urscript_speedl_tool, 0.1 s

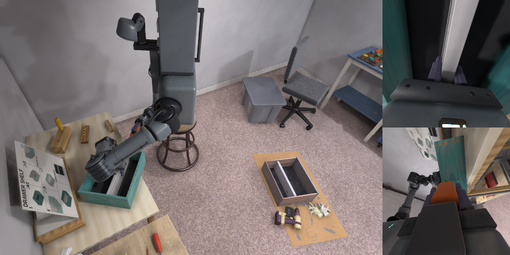R -332 1252 1127, -38 0 -93, -1 100 0, 46. L -371 1275 806, 0 100 -1, -99 0 13, 24. Base. Camera 2222, 4 72 69, 100 -5 0

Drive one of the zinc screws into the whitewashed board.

speedl(in_tool([-0.002, -0.001, 0.004, 0.00, 0.00, 0.00]), a=5) # right
rq_move(156) # right
speedl(in_tool([0.000, 0.000, 0.000, 0.00, 0.00, 0.00]), a=5) # left
rq_move(255) # left
set_base([0.000, 0.000, 0.00])
